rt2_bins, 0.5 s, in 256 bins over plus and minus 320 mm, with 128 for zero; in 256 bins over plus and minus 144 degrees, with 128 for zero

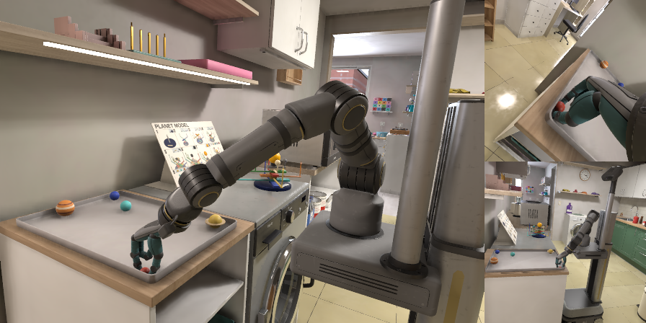R 393 434 17, 0 7 -100, 100 6 0, 9, tips 13 24 104, 13 54 105, 5 36 63. Base. Camera -19 821 348, 46 -87 -18, -88 -48 5

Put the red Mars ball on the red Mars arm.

0 128 128 128 128 128 128 255 128 130 127 128 126 127 128 128 126 128 128 128
